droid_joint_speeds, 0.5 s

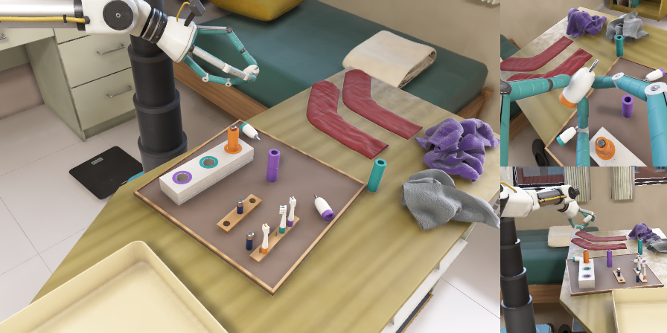R joints 32 64 -63 131 -138 28 -28, 404 -6 251, 48 70 -52, 36 -70 -62, 26, tips 0 -24 199, 15 8 198, -15 7 198. Torso joints 534. Camera 961 -552 690, -52 53 -67, 69 73 4

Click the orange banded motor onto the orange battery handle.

[-0.24, 0.07, -0.11, -0.27, -0.47, -0.77, -0.44, 0.94, 0.000, 0.000, 0.000, 0.000, 0.000, 0.000, -0.002, -0.001, -0.001, 0.000]
